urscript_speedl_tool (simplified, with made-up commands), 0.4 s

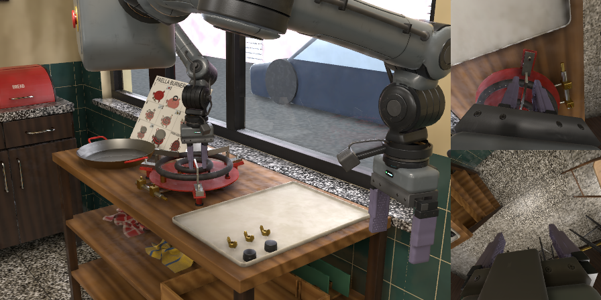R 260 367 717, 0 100 0, 30 0 -95, 94. L -89 513 1501, 0 100 0, -99 0 -15, 30. Base. Camera 1484, 0 30 95, 100 1 0

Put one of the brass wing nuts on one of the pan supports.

right: speedl(in_tool([0.000, 0.000, 0.000, 0.00, 0.00, 0.00]), a=5)
right: rq_move(0)
left: speedl(in_tool([0.068, -0.038, -0.049, 0.01, 0.01, -1.01]), a=5)
left: rq_move(166)
set_base([0.000, 0.000, 0.000])
